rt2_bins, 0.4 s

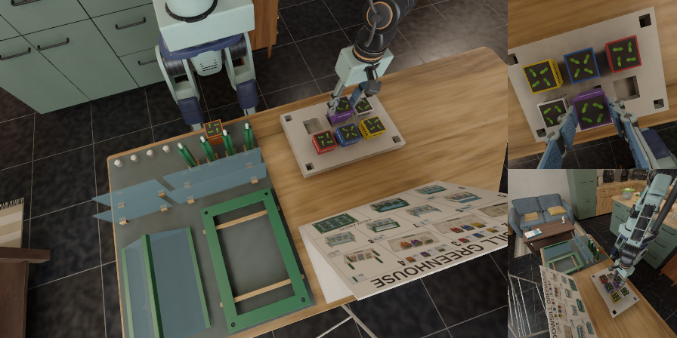R 417 319 101, 0 0 -100, 0 -100 0, 50. Base. Camera 749 -22 673, -37 7 -93, 30 95 -4

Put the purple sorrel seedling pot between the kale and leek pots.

0 129 127 109 128 128 128 181 128 128 128
